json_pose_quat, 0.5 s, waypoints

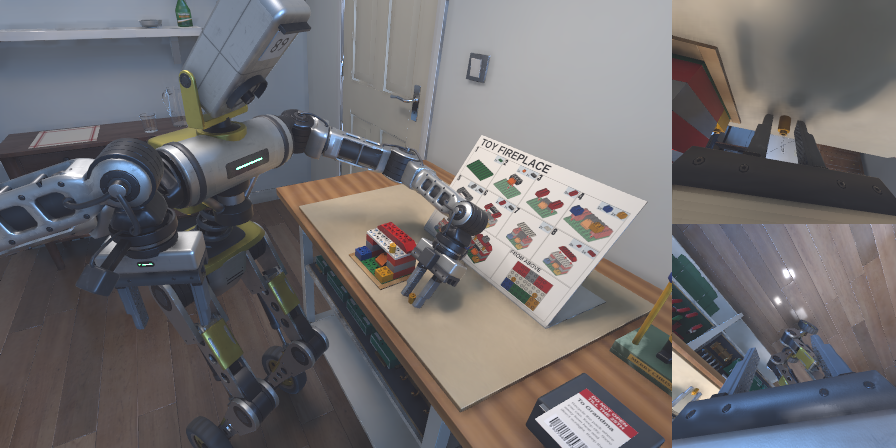R 290 -321 223, 0 0 -100, -77 -64 0, 73. L 467 110 28, -27 -51 -82, 88 -47 0, 31. Base. Camera 673 -489 588, -49 70 -52, 82 57 1
{"right": {"position": [0.290, -0.321, 0.223], "rotation": [0.000, -0.906, 0.423, 0.001], "gripper": 0.073}, "left": {"position": [0.467, 0.110, 0.028], "rotation": [0.157, 0.817, 0.491, -0.260], "gripper": 0.031}, "base": [0.000, 0.000, 0.000]}

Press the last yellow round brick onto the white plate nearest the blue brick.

{"left": {"position": [0.465, 0.106, 0.038], "rotation": [0.009, 0.857, 0.515, -0.012]}}
